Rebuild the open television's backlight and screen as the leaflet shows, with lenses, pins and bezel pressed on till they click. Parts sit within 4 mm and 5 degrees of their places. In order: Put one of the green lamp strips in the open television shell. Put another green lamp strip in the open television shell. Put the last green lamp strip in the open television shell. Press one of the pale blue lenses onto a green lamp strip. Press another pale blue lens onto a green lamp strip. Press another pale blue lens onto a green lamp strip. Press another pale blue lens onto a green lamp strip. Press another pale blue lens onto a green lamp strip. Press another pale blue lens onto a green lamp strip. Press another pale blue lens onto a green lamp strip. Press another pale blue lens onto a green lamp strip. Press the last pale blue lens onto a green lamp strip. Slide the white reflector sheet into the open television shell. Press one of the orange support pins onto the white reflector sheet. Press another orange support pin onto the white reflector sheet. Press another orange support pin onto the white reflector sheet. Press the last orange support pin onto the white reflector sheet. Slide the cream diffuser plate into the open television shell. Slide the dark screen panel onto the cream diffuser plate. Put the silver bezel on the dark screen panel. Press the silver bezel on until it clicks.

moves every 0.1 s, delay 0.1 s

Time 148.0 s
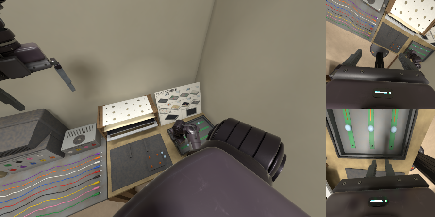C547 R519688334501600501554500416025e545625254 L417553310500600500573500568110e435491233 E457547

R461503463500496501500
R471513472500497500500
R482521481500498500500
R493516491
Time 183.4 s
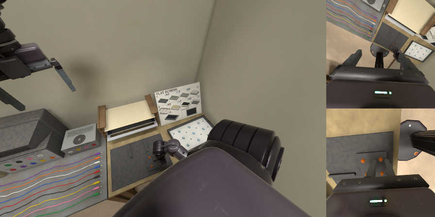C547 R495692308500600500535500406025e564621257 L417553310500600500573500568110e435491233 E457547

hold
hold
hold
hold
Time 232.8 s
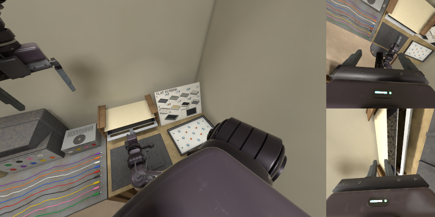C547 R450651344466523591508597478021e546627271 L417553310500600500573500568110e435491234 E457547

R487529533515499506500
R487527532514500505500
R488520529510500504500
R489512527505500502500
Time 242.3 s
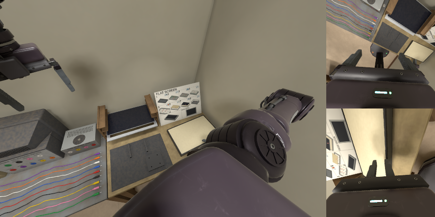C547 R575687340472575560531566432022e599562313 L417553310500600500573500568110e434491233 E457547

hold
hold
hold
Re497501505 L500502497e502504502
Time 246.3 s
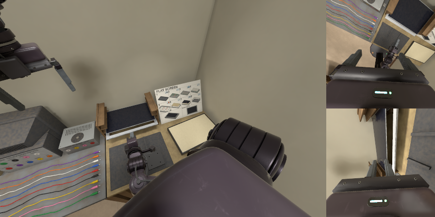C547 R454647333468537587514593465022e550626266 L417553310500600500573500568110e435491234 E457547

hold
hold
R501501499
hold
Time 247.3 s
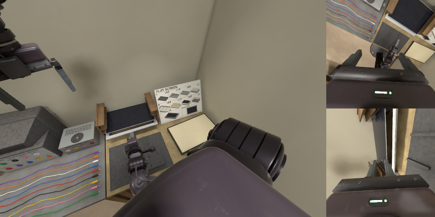C547 R454648333467538587513593465022e550626266 L417553310500600500573500568110e435491234 E457547

R491522525511500504500
R488527532514500505500
R487529533515500506500
R487529533515500506500
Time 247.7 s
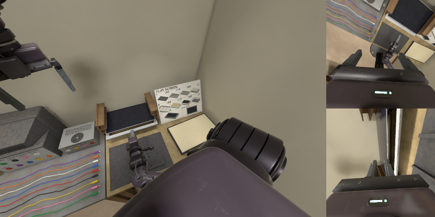C547 R449659346466517592506599484022e543627272 L417553310500600500573500568110e435491234 E457547

R487526533514500505500
R488520530510500504500e459497507
R490514527505500502500e465496506
R491508525
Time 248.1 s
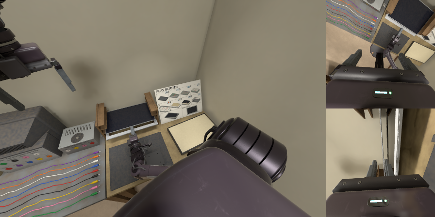C547 R444669360466500594500600500022e527626276 L418553310500600500573500568110e436491233 E457547

R491503525
R495500516
hold
hold
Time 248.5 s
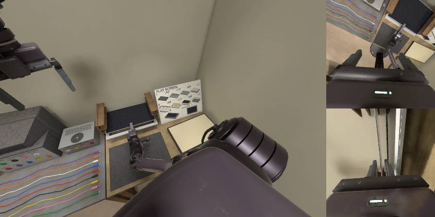C547 R441669367466500594500600500022e521625280 L418553310500600500573500568110e435491233 E457547

R501499498501500500478
hold
R500499499500500500500
hold
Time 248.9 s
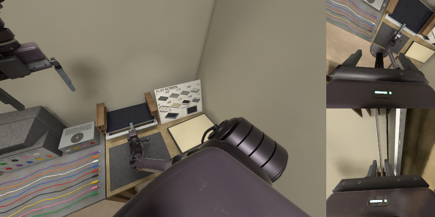C547 R441669367465500594500600500022e521625280 L418553310500600500573500568110e435491233 E457547

hold
hold
hold
hold
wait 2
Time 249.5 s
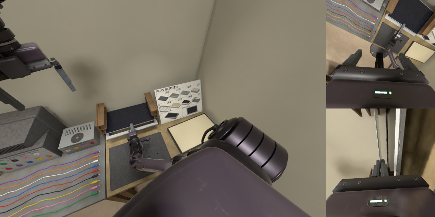C547 R441670367465500594500600500002e521625280 L418553310500600500573500568110e435491233 E457547

R502498499
hold
hold
hold
R507496481
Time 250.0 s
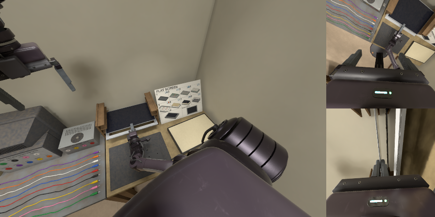C547 R441670367465500594500600500002e522625280 L418553310500600500573500568110e435491233 E457547

R515494462
R519494451
R519494449
R519494447
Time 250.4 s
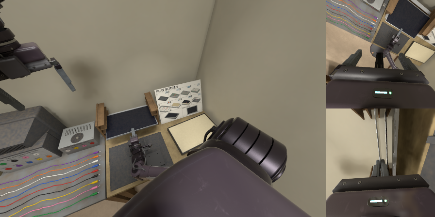C547 R447668351466502594501600499003e534627269 L418553310500600500573500568110e435491233 E457547

R519495448
R519496449
R520496449e516494469
R523495451502499501500e519492467
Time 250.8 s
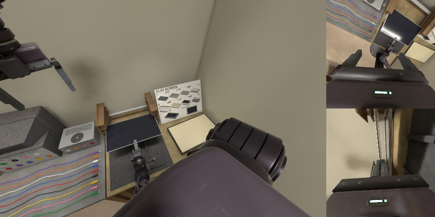C547 R456668328466502594501600499002e543626257 L417553310500600500573500568110e435491233 E457547

R529495458501499500500e525489469
R539494482498498500500e541489486
R547494506496497499500
R551493519496496499500
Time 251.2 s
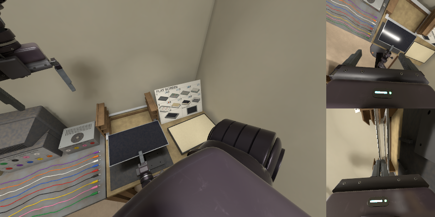C547 R471666316463506593502600494002e562620251 L417553310500600500573500568110e436491234 E457547

R551493522496496499500
R550493521497496499500
R550493519497496499500
R550494517496497499500
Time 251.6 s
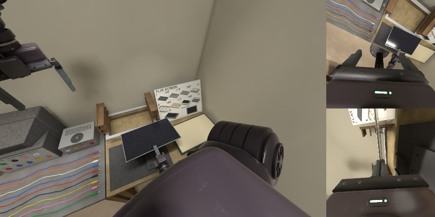C547 R492664325457516589506599485002e586609260 L417553310500600500573500568110e435491233 E457547

R550494516496497499500e538466529
R551495515498497499500e532465531
R552496516499498499500
R553497515500501500500
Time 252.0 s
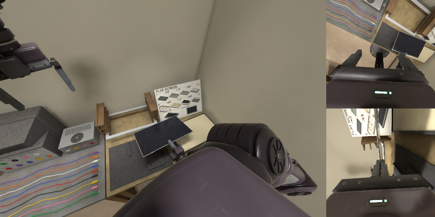C547 R515663332452524585509597478002e601592274 L417553310500600500573500568110e435491234 E457547

R553498513501502500500
R553499511501502500500
R554499511501503500500
R554499511
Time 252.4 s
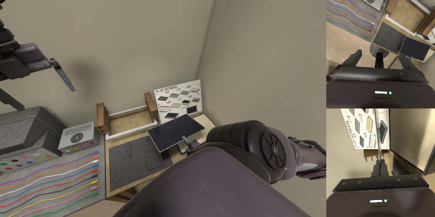C547 R538663339454526585509596475002e607580278 L417553310500600500573500568110e434491233 E457547

R554500511502502500500
R555501510501503500500e502490510
R553503509e500494515
R540510508e497508505
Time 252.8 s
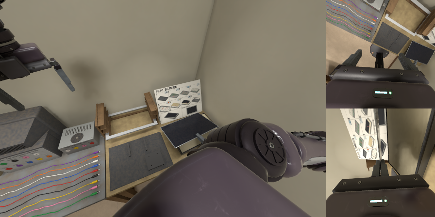C547 R562665344457527586508596474002e608574282 L417553310500600500573500568110e434491233 E457547

R525517505502501500500
R512512500
R504503498
hold
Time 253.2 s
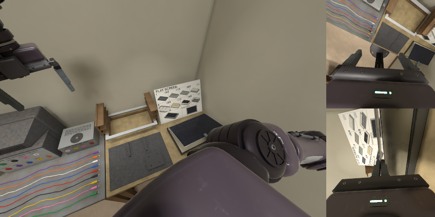C547 R572670346458527587508596474002e607578280 L417553310500600500573500568110e434491233 E457547

hold
hold
hold
R499497499503500501500
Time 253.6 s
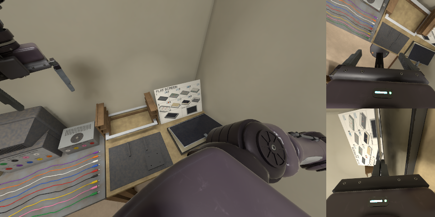C547 R572670346458527587509596474002e607578280 L417553310500600500573500568110e434491233 E457547

hold
R499497498
hold
hold
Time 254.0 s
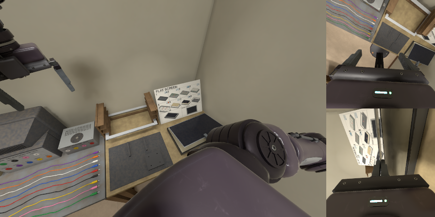C547 R572670346458526587508597475002e607579280 L417553310500600500573500568110e434491233 E457547

hold
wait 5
R499497498
hold
hold
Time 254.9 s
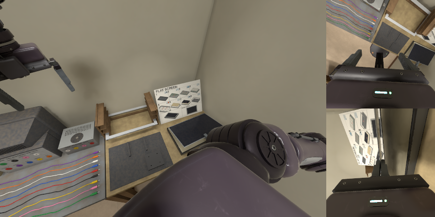C547 R571670346458526587508597475002e607579280 L417553310500600500573500568110e434491233 E457547

hold
R499504500502501501500
R499510501
R500508501
R502503501502500500500
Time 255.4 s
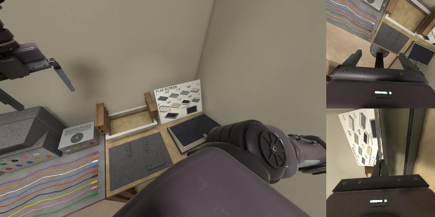C547 R571673346459526587508597475002e606582278 L417553310500600500573500568110e434491233 E457547

R501502500502500499500
R498503499501500497520
R498502499501500498500
hold
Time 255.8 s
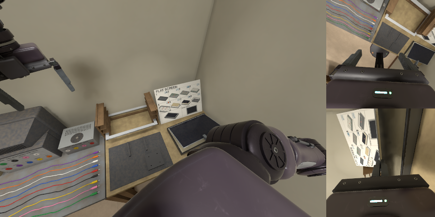C547 R571675347460527588511596476002e605584278 L417553310500600500573500568110e434491233 E457547

hold
hold
hold
R500499499499500500500
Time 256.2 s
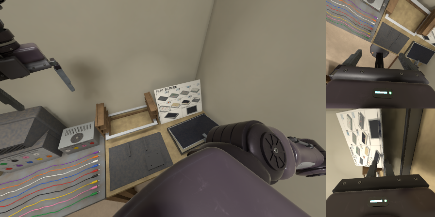C547 R571676347459526588511597477023e605584278 L417553310500600500573500568110e434491233 E457547

R500504499494500497500
R499509500488500494500
R499510500485500493500
R499510500485500493500e500474538
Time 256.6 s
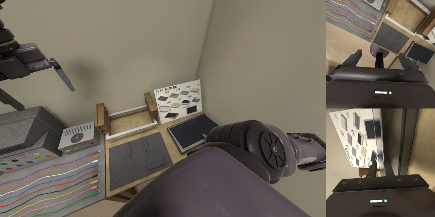C547 R571678347461539584516592465023e607577286 L417553310500600500573500568110e434491234 E457547

R499508499484500493500e495474545
R499506498484500493500e490472548
R500505497485500493500e482474552
R501504496486500493500e477476550
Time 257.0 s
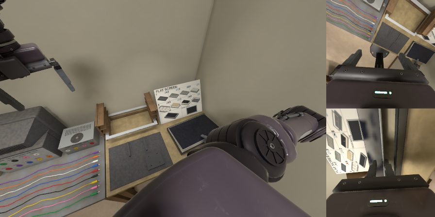C547 R571682347467562571526579444023e602565306 L417553310500600500573500568110e434491233 E457547

R502502495488500494500e479481538
R503501492491500496500
R505499489
R506497488
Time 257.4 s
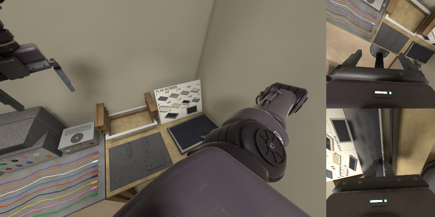C547 R572684344472575560532566432023e597559317 L417553310500600500573500568110e434491233 E457547

R506492487500500500500
R505488487
R503491492
hold
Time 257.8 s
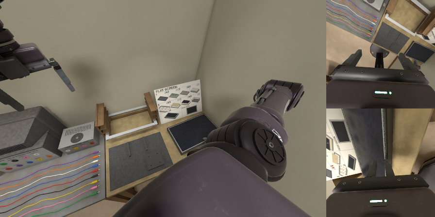C547 R574681340472575560532566432022e594558320 L417553310500600500573500568110e434491233 E457547

hold
R500499499
hold
hold
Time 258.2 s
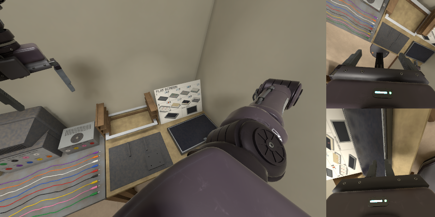C547 R575680339472575560532566432022e595558320 L417553310500600500573500568110e434491233 E457547

hold
R500500499
hold
hold
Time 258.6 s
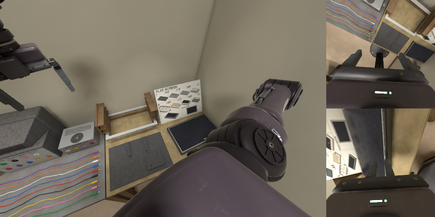C547 R575681340472575560532566432022e595558320 L417553310500600500573500568110e434491233 E457547

hold
R485489498499499500514
R469480499498499501500e482485522
R457481500498499501500e485483516 Le499500502
R449486500498499501500e493486507 Le501502503
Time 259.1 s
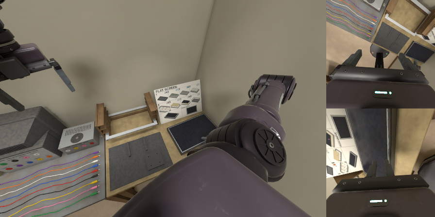C547 R566676340471576558532565431022e589553326 L417554310500600500573500568110e433491233 E457547

R447488500498499501500e494489504
R447488500497498502500e495492503
R447488499497498502500
R447488499497498501500
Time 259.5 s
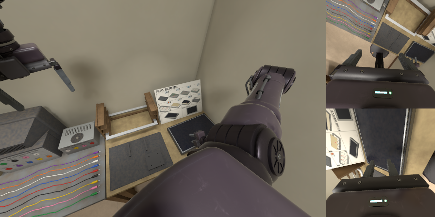C547 R542670340468577555532563429036e588549327 L417553310500600500573500568110e434491233 E457547

R446489498497498501500
R446488497497498502500
R446488496497499502500
R447489495498499502500
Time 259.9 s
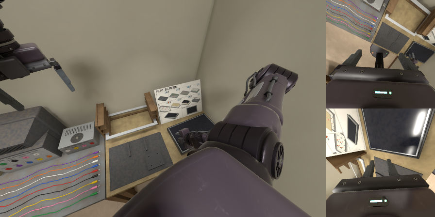C547 R519666340465579550533560427036e590553325 L417553310500600500573500568110e434491233 E457547

R448488494500500501500
R448488494502501500500
R448488494504503500500
R449488493505504499500
